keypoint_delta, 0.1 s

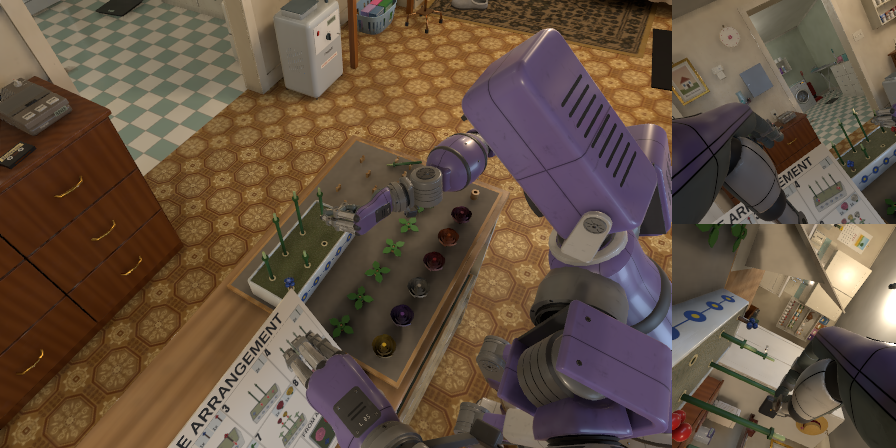R -67 735 607, -95 11 30, -31 -8 -95, 0, tips 15 43 124, 17 55 125, 7 44 68, -10 41 61. L -36 557 191, -23 88 42, 60 47 -65, 96, tips 15 12 123, 21 -106 124, 4 -106 125, -13 -107 122. Base. Camera 909, -5 78 62, 100 7 0

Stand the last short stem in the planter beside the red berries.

R526483517512528516502526494t501483500i498513500m500500505r500499505 L500500500 B500500500
